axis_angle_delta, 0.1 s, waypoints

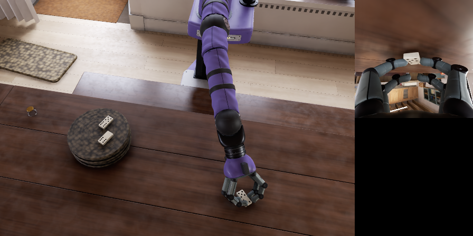R 906 204 21, 65 38 -66, -50 86 0, 21, tips 18 -18 130, 18 19 130, -18 14 129, -18 -14 130. Camera 1247 54 855, -59 -11 -80, -19 98 0

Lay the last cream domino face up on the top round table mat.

position: -2.1 -10.6 4.0; rotation: 0.00 -0.04 -1.00 10.5; gripper: 0.7; thumb: 0.0 0.2 -0.1; index: 0.0 -0.4 -0.2; middle: 0.0 0.0 0.1; ring: 0.0 0.0 0.0
